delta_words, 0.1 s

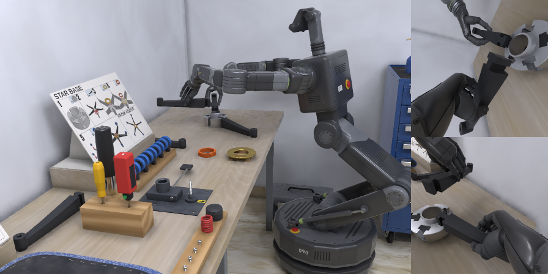R 28 517 2102, 2 92 -40, -99 -3 -12, 27, tips 17 27 124, 21 70 125, 4 68 125, -12 66 121, -28 65 109. L -117 460 1911, -56 83 5, -11 -1 -99, 27, tips 17 -26 124, 21 -70 125, 4 -67 125, -12 -64 121, -27 -64 109. Base. Camera 591, -1 32 95, 100 4 0

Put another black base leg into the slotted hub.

R right 1 down 2 tipnear 1 ccw 1 close 15t501531487i500484496m500489496r500495499 L up 1 close 14t501469487i500516496m500512496r500504498 B500500500
